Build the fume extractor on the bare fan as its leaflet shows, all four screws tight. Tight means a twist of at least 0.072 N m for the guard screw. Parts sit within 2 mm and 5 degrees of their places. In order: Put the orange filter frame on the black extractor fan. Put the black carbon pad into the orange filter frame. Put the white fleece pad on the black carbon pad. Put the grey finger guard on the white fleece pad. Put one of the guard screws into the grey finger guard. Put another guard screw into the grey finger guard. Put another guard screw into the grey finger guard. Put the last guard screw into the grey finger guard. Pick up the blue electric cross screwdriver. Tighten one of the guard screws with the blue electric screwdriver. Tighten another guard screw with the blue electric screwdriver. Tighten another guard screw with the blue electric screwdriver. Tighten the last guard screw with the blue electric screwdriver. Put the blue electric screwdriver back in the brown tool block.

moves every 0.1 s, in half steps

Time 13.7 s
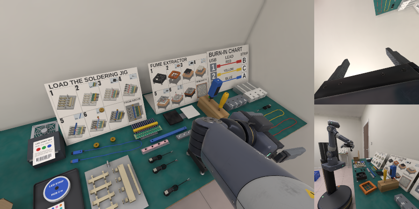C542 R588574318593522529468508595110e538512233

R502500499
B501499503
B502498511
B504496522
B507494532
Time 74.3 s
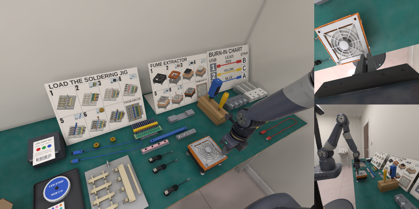C542 R590651346500600501588500548008e597512319

hold
R502508501
R502518501
R501520498
R501516498500500500515
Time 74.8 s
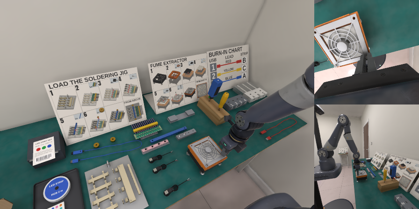C542 R590654346500600501588500548009e596514322

R500508500500500500508
hold
hold
hold
hold
R494478504
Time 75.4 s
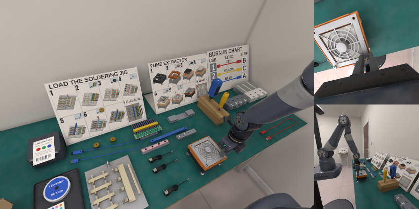C542 R590654347500600500588500548016e596515323

R481460516
R453464544500500500504
R424482572
R407496587
R406506584
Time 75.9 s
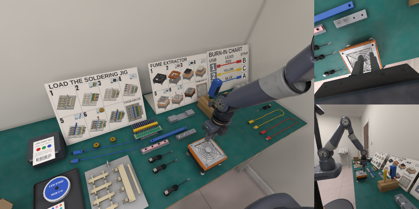C542 R572648364500600500588500548020e589516322

R408516585
R411528582
R425548570
R441560555502500501503
R469556531
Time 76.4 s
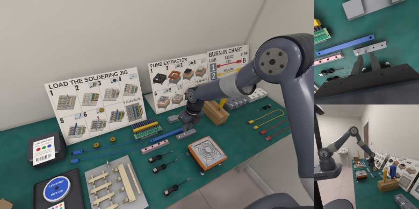C542 R552660382501600500588499548023e576533334

R490544509501500503495
R502532501
R503524499502500501500
R503514499
hold
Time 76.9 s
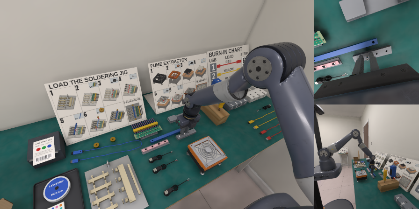C542 R551667383500600501588500548018e574540338

hold
hold
R501500498
hold
hold
R503498499
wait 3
R501498498500500500482
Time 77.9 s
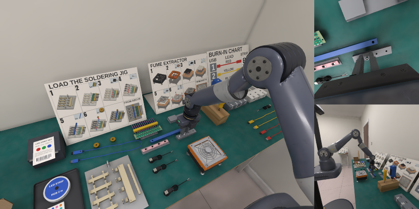C542 R551667383500600501588500548018e574540338

hold
hold
hold
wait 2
R503492499
R503478499
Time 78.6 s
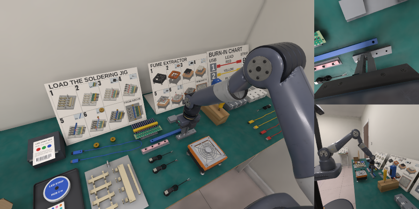C542 R551666383500600501588500548008e574539338

R503464499
R501456496
R504446478
R507434447
R510432416
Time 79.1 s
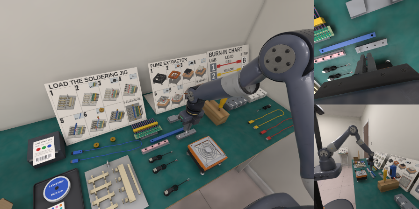C542 R552653378500600501588500547008e577528330

R512444395
R512468404
R510494433
R505508463
hold
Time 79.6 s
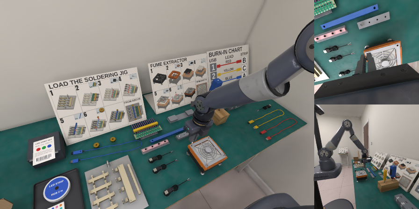C542 R554647357500600501588500547008e578517318

hold
R503500499
R503500499
R503502499
R504508500
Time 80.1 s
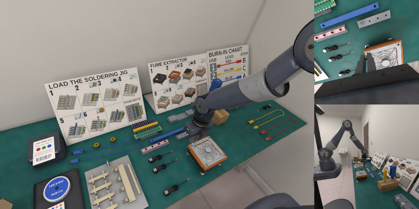C542 R554647357500600501588500548008e578517318

R504512500
R502510501
R502508501
R503508499
R501506498
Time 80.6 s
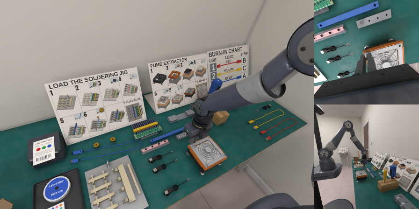C542 R554650357500600501588500547008e577519320

hold
hold
hold
R503510499
R503518499
R502518501
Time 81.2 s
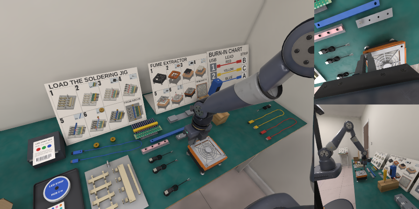C542 R554653357500600501588500548008e576520321

R503514499500500500514
R503508499500500500508
hold
hold
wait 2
R497478507
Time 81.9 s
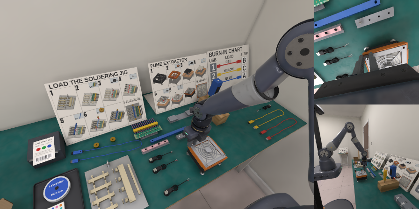C542 R554655357500600500588500547016e576522323

R489464524500500500505
R474484558
R462518590500500500503
R461546592
R469556572
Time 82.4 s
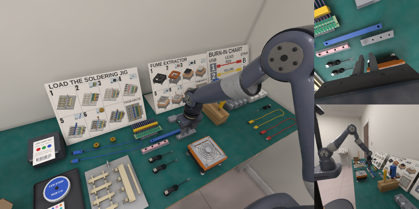C542 R547655374500600500588500548019e573529330

R483552540
R495538513
R502530501
R503524499
R503514499
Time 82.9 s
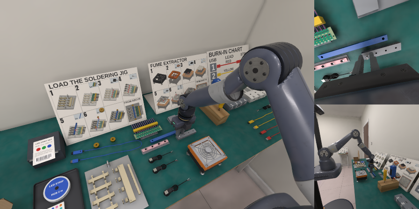C542 R545666379500600500588500547019e570539336

hold
hold
hold
hold
R501498498500500500481
hold
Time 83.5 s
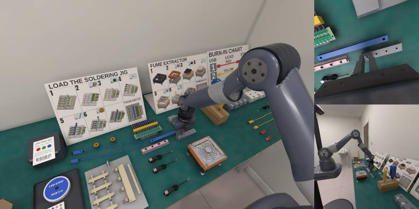C542 R545667379500600500588500547010e570540336

hold
hold
hold
R503488499
R503474499
R503464499
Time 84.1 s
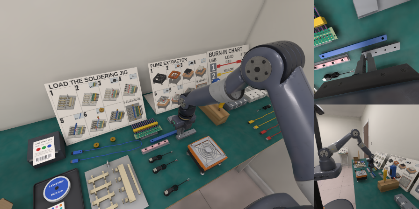C542 R545663379500600501588500547008e571538335

R507460498
R526452493
R551442485
R577442476
R597448470
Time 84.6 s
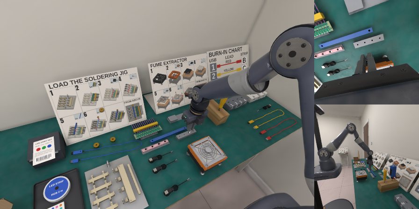C542 R557650376500600501588500548008e579526329

R604462468
R599474471
R570494477
R541508488
R517510494
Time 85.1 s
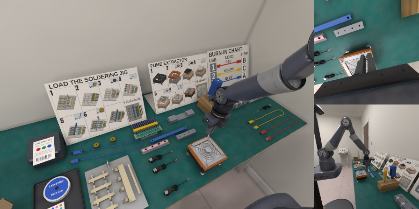C542 R576647370500600500588500548008e591518325

hold
hold
hold
R504504500
R509510499499500502500
R507510498
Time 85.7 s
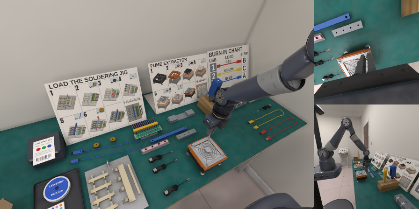C542 R577648370500600500588500547008e591518326

R503510499
R501508498
R501506498
R501504498
hold
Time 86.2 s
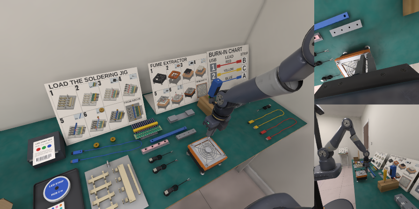C542 R577651369500600500588500548008e591520327

hold
hold
R500508500
R500518500
R503520499
R503514499502500501514
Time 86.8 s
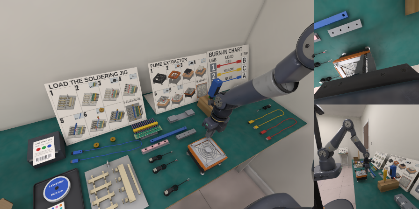C542 R577654370500600500588500548008e591522329

R501508498500500500508
R501502498500500500500
hold
hold
hold
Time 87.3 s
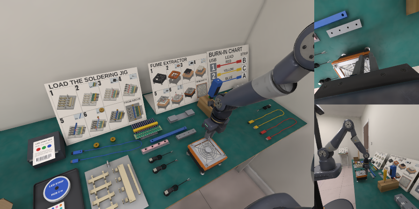C542 R577655370500600501588500548016e590522330

R502478501
R504454508502502501510
R510432531506504502500
R516422555507504503518
R524422573509506504500
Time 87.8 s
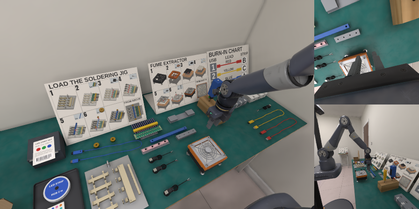C542 R580639378498600505589499545035e594516324

R527424587511508506508
R529432592511508506500
R530436597509506504509
R530440597509506504500
R531442599511506504508
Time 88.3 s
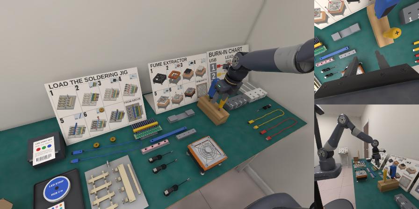C542 R588621404494599514592500539055e601516325

R530444601511508504500
R530448601511508504508
R529454599511506504500
R527464593509506504500
R518486566507504503500
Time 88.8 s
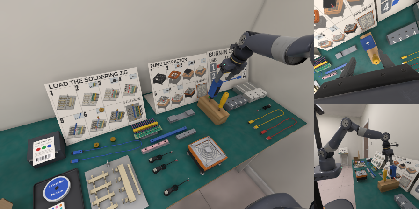C542 R596609430492597523594500533067e606525335

R509504538
R503508514
R501502503502500501504
hold
hold
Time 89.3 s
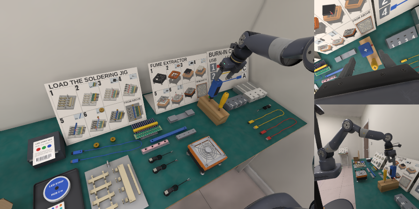C542 R597611434491596525594500533071e606529339

hold
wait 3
R500498496500500500503
hold
R499498497500500500495
hold
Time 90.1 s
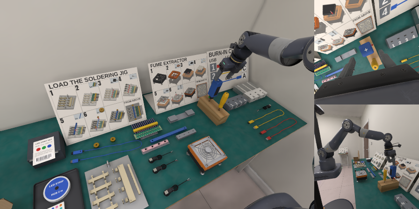C542 R597611434491597525594500533068e606528338

R501498498
hold
hold
R500516504500488500500
R500538511500476500494
R499556515500478500500
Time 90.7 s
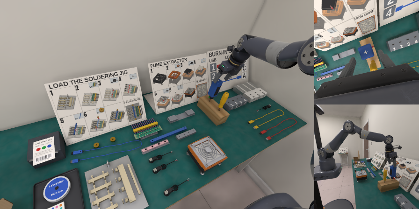C542 R597616435489597523590500543068e607531341

R495566513500486500489
R492570514500492500500
R491566514
R492550510
R496532505
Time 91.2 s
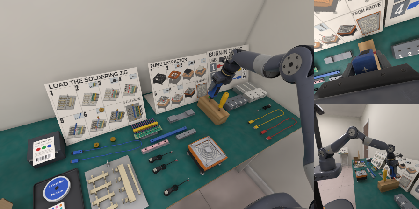C542 R595633439488597522588500548057e606542348

R499514502
hold
hold
R501496498500500500460
R501498498500500500460
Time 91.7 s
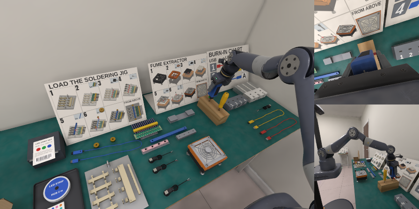C542 R595634440488597522588500548052e606544349

R501498498500500500460
R501498498500500500460
R501498498500500500490
R501498498500500500490
R501498498500500500490
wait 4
R501478498
R501454498
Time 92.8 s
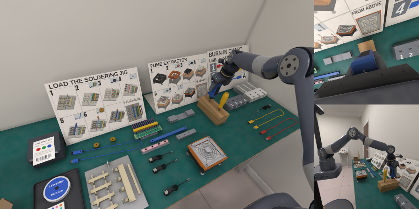C542 R594633440487597522588501548042e606543349

R501436498
R501430498
R501428498
R500428496
R499426480
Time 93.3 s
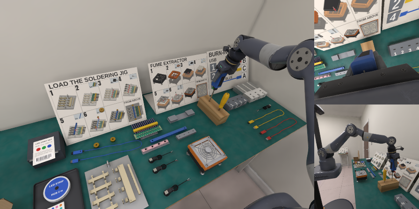C542 R595615439488597522588500548042e606537344

R498428459
R497438424
R496454396
R495468383
R496478381500500500500
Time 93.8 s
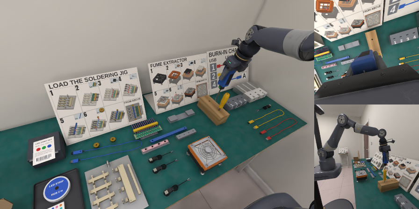C542 R593601418488597523588500548042e606516326

R494484378
R494488378
R494494378
R496500379
R496504379
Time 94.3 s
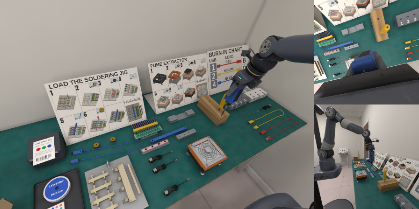C542 R591600386488596523588500548042e606501299

R495506383
R495512383
R496520385
R496534392
R497544407
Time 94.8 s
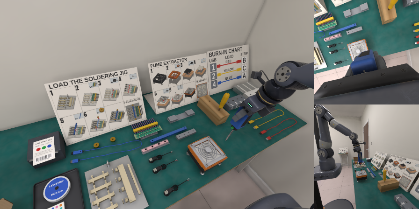C542 R589605355488596523588500548042e608496276

R498546442
R501538475500500500500
R500522494
hold
hold
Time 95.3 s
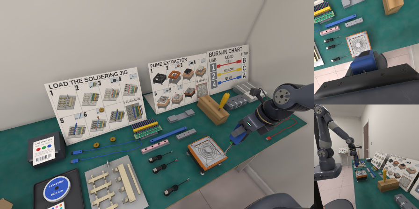C542 R589614347488596523588500548042e608496276

hold
hold
R502498501
R501500503
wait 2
R502496501
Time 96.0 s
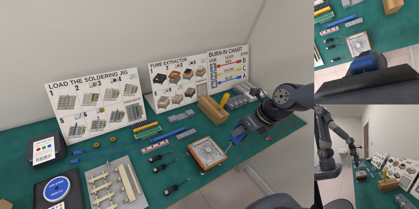C542 R589614347488597523588500548042e608496277

hold
R502498501
R504502500
R505506498
R505506498
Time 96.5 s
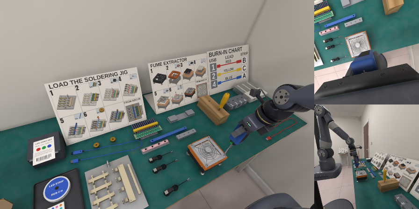C542 R589615347488597523588500548042e608496277

R503506499
R502508501
R502508501
R503510499
R501514498
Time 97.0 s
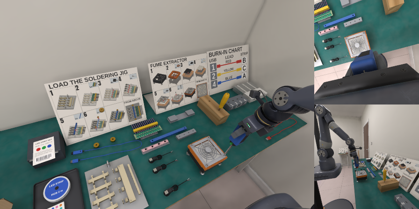C542 R590616347488596523588500548042e607496279

hold
hold
R498516499
hold
hold
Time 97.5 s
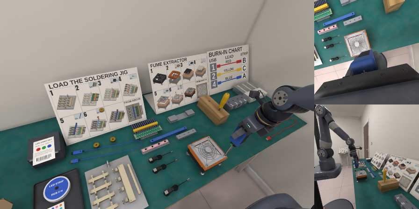C542 R590616347487597522588501548042e607496279

hold
hold
hold
hold
hold
